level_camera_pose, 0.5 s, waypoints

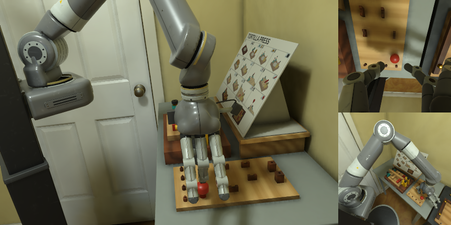R 35 358 543, -1 100 0, 3 0 -100, 51, tips 0 -38 176, 30 125 157, 0 36 178, -30 124 157. Base. Camera 461, -4 36 93, 99 11 0
R509589386499600500503500400051t500500500i500500500m500500500r500500500 B500500500

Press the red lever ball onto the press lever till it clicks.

R509594385500600500503500400052t500499500m500501500
